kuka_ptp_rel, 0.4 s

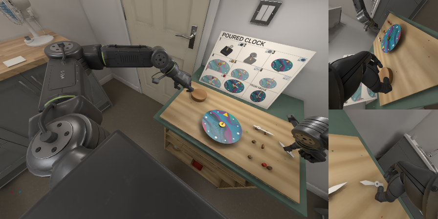R joints 110 43 -134 103 67 -80 132, 530 -310 35, 0 0 -100, 38 -92 0, 16, tips 14 20 90, 14 60 92, 6 36 62, -8 34 55, -18 33 50. L joints 97 69 -101 115 104 -43 -47, 493 203 121, 33 0 -95, -17 98 -6, 18, tips 14 -18 90, 14 -61 91, 5 -37 62, -8 -34 55, -18 -33 50. Torso joints 681. Base. Camera 113 44 502, 48 35 -80, 59 -81 0

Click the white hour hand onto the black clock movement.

R: PTP_REL {A1 -0.43, A2 -0.25, A3 0.06, A4 -0.29, A5 -0.13, A6 0.15, A7 0.18}
R: GRIP(16.2)
L: GRIP(18.0)
